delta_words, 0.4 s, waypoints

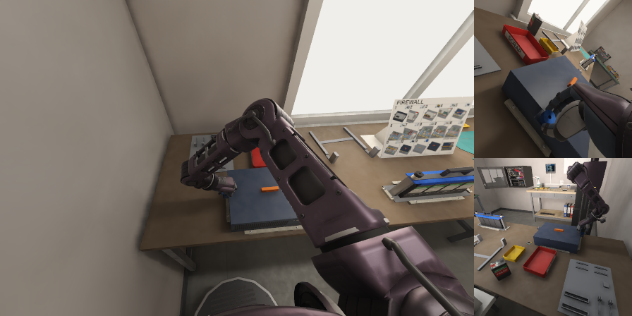R -43 560 327, 0 100 0, 95 0 30, 17, tips 12 22 104, 20 52 106, 5 51 105, -8 36 47, -19 35 42. Base. Head -12 48. Camera 665, 0 74 67, 100 0 0

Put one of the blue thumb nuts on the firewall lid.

R left 1 down 1 ccw 7 open 3t500498500i500502500m500502500r500499500l500500500 B500500500
